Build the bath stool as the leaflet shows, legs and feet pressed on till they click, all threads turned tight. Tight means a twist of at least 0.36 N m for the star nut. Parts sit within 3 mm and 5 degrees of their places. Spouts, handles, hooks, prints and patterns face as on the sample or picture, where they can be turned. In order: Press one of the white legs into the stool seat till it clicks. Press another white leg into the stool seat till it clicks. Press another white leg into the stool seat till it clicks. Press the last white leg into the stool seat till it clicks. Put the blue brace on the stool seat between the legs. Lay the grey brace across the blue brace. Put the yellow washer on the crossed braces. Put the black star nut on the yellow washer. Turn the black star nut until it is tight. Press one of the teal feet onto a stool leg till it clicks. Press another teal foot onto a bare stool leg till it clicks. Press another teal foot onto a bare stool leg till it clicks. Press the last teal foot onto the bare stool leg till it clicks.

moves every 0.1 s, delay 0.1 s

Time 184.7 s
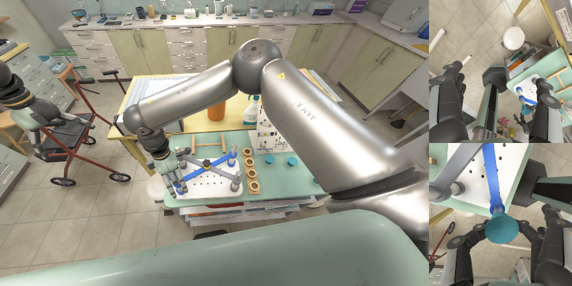C554 R459642314507599492547490412027t500477643i523578645m500522646r477578645e522538323 L377600328500600500564500577126t500576645i523426647m500426647r477426647e369516255

Rt500507498i500499500m500488497
Rt500499500i500501500m500500501
Ri500501500m500501500
Rt500499500
Rt500499500m500500499
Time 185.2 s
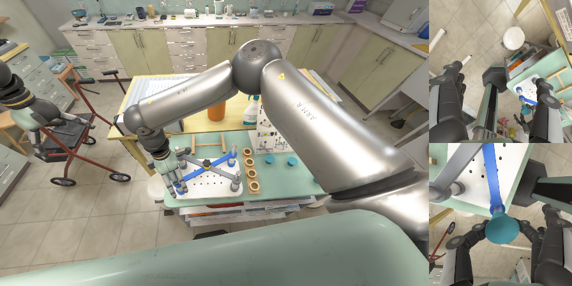C554 R459642314507599492547490412031t500475643i523579645m500525647r477578645e522539323 L377600328500600500564500577126t500576645i523426647m500426647r477426647e369516255

Rt500497500i500501499m500502499r500502499
Rt500491501i500509495m500508500r500509495
Rt500485501i500514492m500512500r500514493
Rt500485502i500514492m500513501r500518489
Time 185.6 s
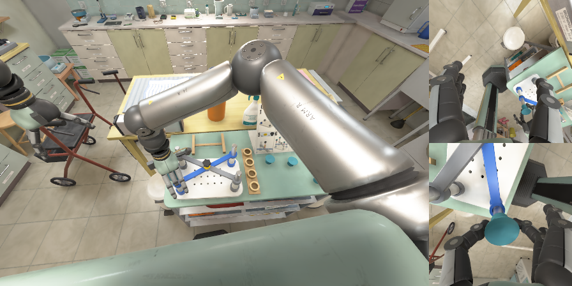C554 R460642314507599492547489412045t500468644i523586641m500531646r477585641e522539323 L377600328500600500564500577126t500576645i523426647m500426647r477426647e369516255

Ri500513491r500514491
Rt500495500i500511492r500511492
Rt500498500i500508493r500507495
Ri500505496r500504497
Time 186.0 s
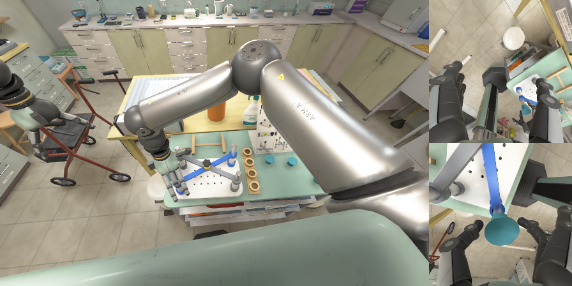C554 R460642314507599492547489412063t500459645i523601631m500539647r477601631e522539323 L377600328500600500564500577126t500576645i523426647m500426647r477426647e369516255

hold
Ri500503497
Ri500502498
hold
Ri500503498
hold
Ri500502498
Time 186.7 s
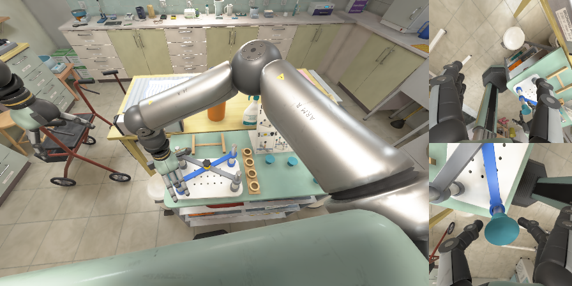C554 R460642314507599492547489412063t500458645i523602630m500539647r477602630e522539323 L377600328500600500564500577126t500576645i523426647m500426647r477426647e369516255

hold
R501497499
R501489499
R501481499
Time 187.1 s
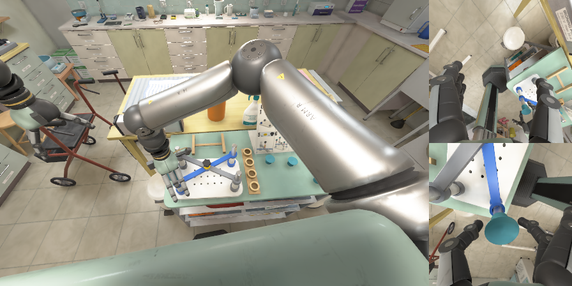C554 R459640314507599492547489412063t500458645i523603629m500539647r477602630e522538323 L377600328500600500564500577126t500576645i523426647m500426647r477426647e369516255

R502477499
R503476499
R506478500500499500500
R511480503
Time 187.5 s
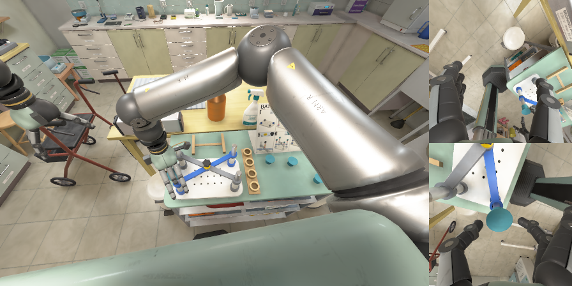C554 R460631314507599492547490412063t500458645i523603629m500539647r477602630e524532323 L377600328500600500564500577126t500576645i523426647m500426647r477426647e369516255

R521483507500498500500e518485503
R530487510500497501500
R538490512500497501500
R542492514500496501500
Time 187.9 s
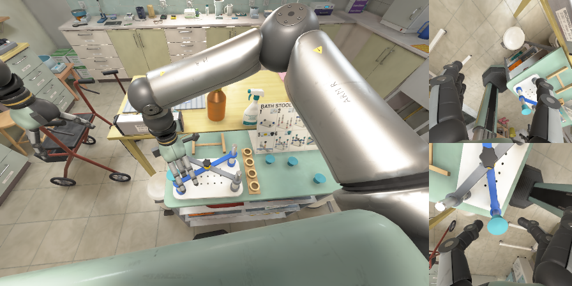C554 R472625318506600492550490414063t500458645i523603629m500539647r477602630e537526326 L377600328500600500564500577126t500576645i523426647m500426647r477426647e369516255

R544494514501496501500
R544496514501496501500
R544498515501496500500
R544499515501496500500e538494499
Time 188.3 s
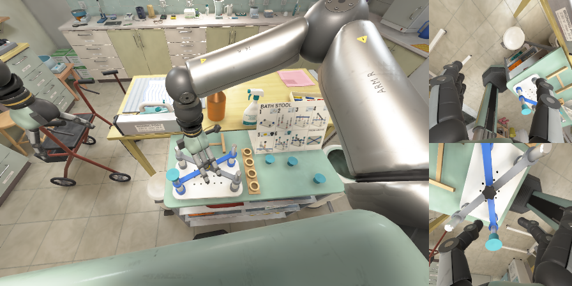C554 R490623325505600494556492417063t500458645i523603629m500539647r477602630e555524328 L377600328500600500564500577126t500576645i523426647m500426647r477426647e369516255

R544499515501496501500e539495497
R545500515501496501500e541497496
R545502514500496501500
R544503515501496500500
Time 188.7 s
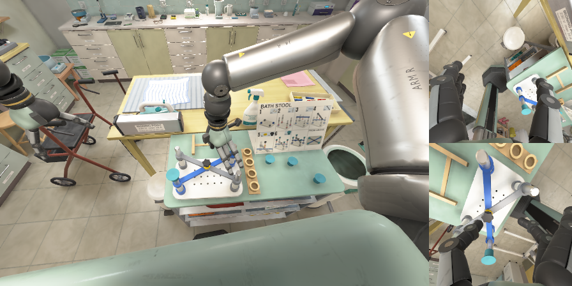C554 R507624331504600495560494421063t500458645i523603629m500539647r477602630e569522326 L377600328500600500564500577126t500576645i523426647m500426647r477426647e369516255

R544504515501496500500
R544506514501496501500
R544508515501496501500
R545510515501496500500e531504489
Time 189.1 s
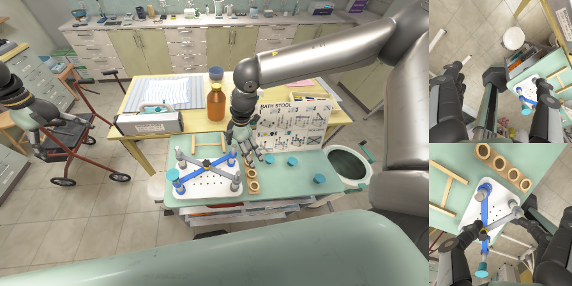C554 R525626338503600496565495424063t500458645i523603629m500539647r477602630e586524323 L377600328500600500564500577126t500576645i523426647m500426647r477426647e368516255

R545512515501496500500e529505488
R544515515501496501500e528509488
R544519515501496501500
R543522514501496501500e525520490
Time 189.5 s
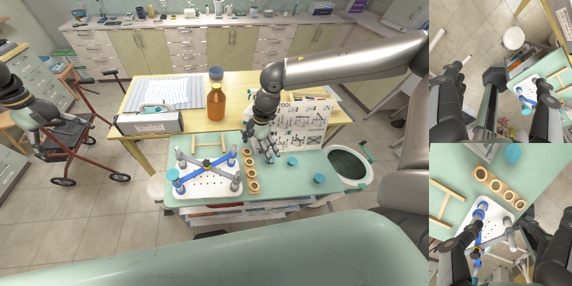C554 R546633346502600497570497429063t500458645i523603629m500539647r477602630e603528316 L377600328500600500564500577126t500576645i523426647m500426647r477426647e368516255

R543525515502496500500e526527490
R544528515502496500500e523528490
R543529514501496501500e519526490
R542530513501497501500e517527490
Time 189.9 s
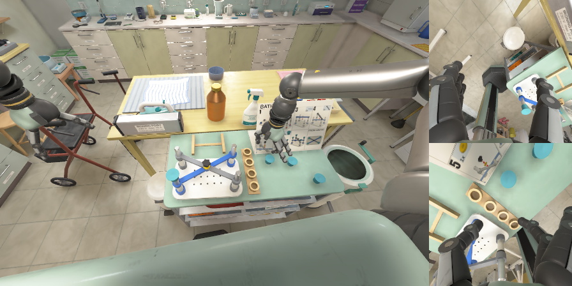C554 R563644352501600499574498433063t500458645i523603629m500539647r477602630e612537312 L377600328500600500564500577126t500576645i523426647m500426647r477426647e368516255

R535530512502497500500e512526493
R528530509502497500500
R519530505
R510528502
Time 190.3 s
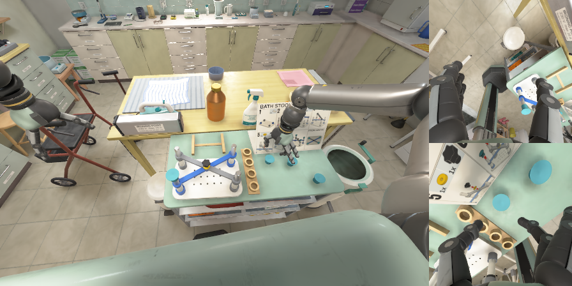C554 R578659358500600500577500437063t500458645i523603629m500539647r477602630e618549309 L377600328500600500564500577126t500576645i523426647m500426647r477426647e368516255

R504525500
R501521500
R500513499
hold
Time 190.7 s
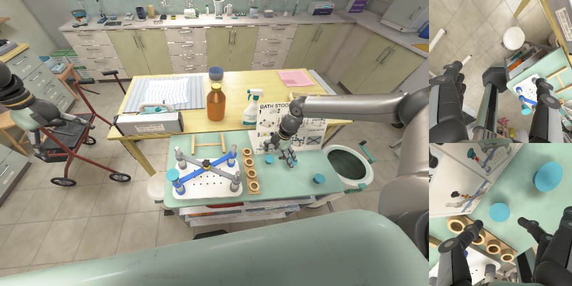C554 R579669358501600500577500437063t500458645i523603629m500539647r477602630e616553310 L377600328500600500564500577126t500576645i523426647m500426647r477426647e368516255

R499499499
hold
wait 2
R499499500
R499498500
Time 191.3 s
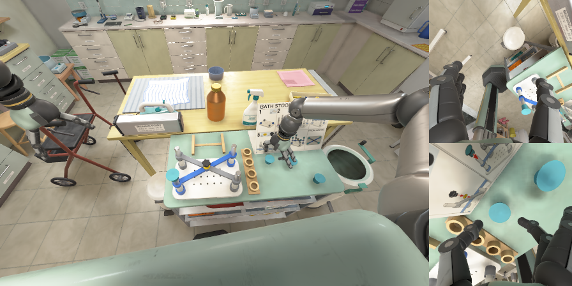C554 R578669358501600501577500437063t500458645i523603629m500539647r477602630e616553310 L377600328500600500564500577126t500576645i523426647m500426647r477426647e368516255

R499498499
hold
hold
R501505499
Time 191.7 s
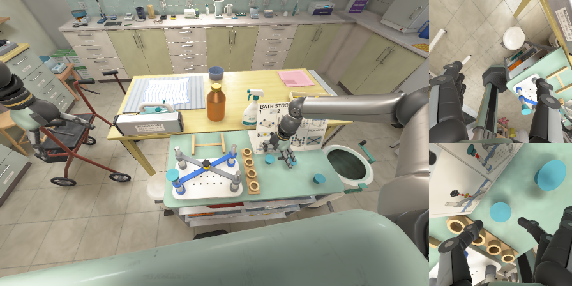C554 R578669358501600501577500436063t500458645i523603629m500539647r477602630e616553310 L377600328500600500564500577126t500576645i523426647m500426647r477426647e368516255

R501512498500499501500
R501518498e497516502
R500522498t500502500m500498500
R500522498t500505500m500495500
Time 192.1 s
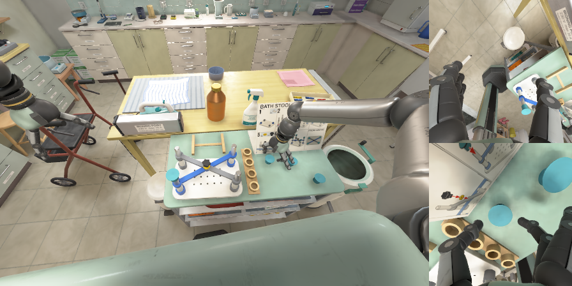C554 R578676358500600500578500437063t500459645i523603629m500539647r477602630e615558311 L377600328500600500564500577126t500576645i523426647m500426647r477426647e368516255

R500517499
R501512499t500505500m500495500
R500508499t500505500m500495500
Rt500505500m500495500
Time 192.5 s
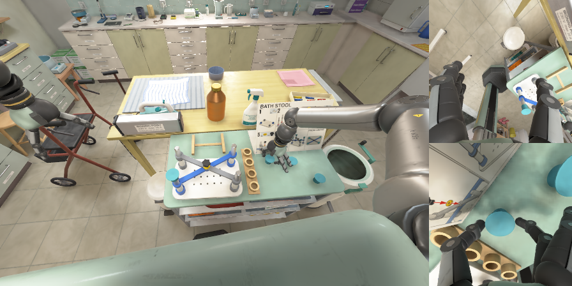C554 R578682358500600500578500437052t500464645i523603629m500534647r477602630e613561312 L377600328500600500564500577126t500576645i523426647m500426647r477426647e368516255

R500501499t500505500m500495500
Rt500505500m500495500
Rt500505500m500495500
Rt500505500m500494500
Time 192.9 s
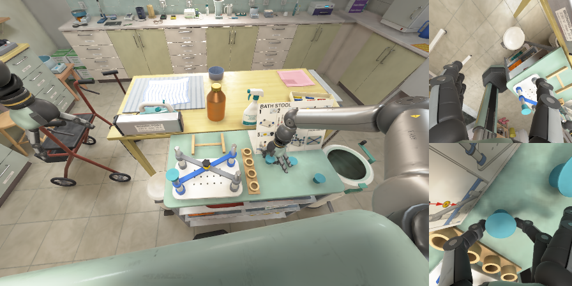C554 R578682358500600500578500437040t500469645i523603629m500528647r477602630e613562312 L377600328500600500564500577126t500576645i523426647m500426647r477426647e368516255

Rt500505500m500494500
Rt500505499i500499501m500491498
R500498499t500517495i500495504m500474490r500498502
R500494499t500528489i500494505m500459479r500495505
R501489499t500531487i500494505m500457476r500493506
